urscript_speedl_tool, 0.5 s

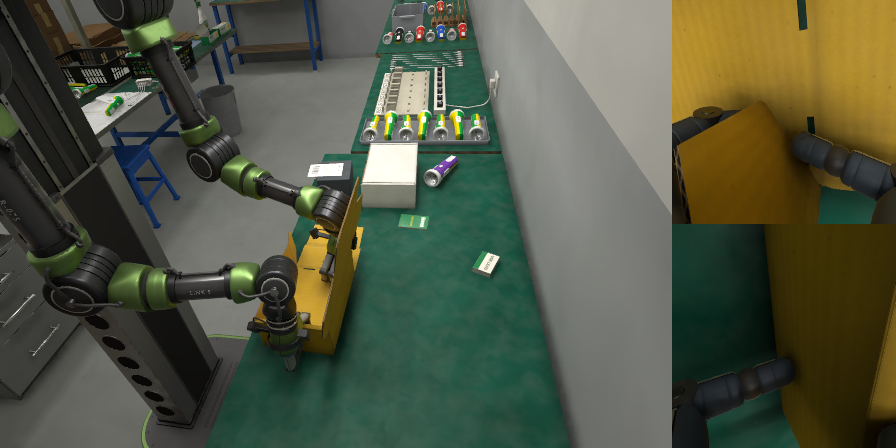R -161 777 536, 8 93 36, 18 -37 91, 4, tips 0 -2 120, 12 20 132, -12 20 132. L -84 794 755, -20 95 -22, 41 29 87, 18, tips 0 14 124, 12 -25 130, -12 -19 130. Base. Camera 796, -7 63 78, 99 11 0

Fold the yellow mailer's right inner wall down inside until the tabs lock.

speedl(in_tool([0.002, -0.008, 0.017, 0.00, 0.00, 0.00]), a=5) # right
rq_move(255) # right
set_thumb([0.000, -0.004, 0.005]) # right
set_index([0.000, -0.003, -0.003]) # right
set_middle([0.000, -0.002, -0.003]) # right
speedl(in_tool([0.001, 0.000, 0.000, 0.00, 0.00, 0.00]), a=5) # left
rq_move(205) # left
set_thumb([0.000, -0.021, -0.006]) # left
set_index([0.000, 0.007, 0.001]) # left
set_middle([0.000, 0.000, 0.000]) # left
set_base([0.000, 0.000, 0.000])
